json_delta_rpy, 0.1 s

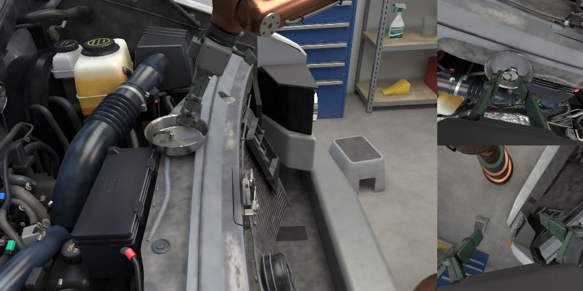R 505 77 1418, 0 0 -100, 0 100 0, 138. L 650 776 1171, 32 32 -89, -71 70 -1, 41. Camera 20 1259 1575, 63 -57 -53, -70 -71 -6

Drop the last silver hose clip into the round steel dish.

{"left": {"position": {"x": -0.1, "y": 0.1, "z": -10.1}, "grip": 0.26}}
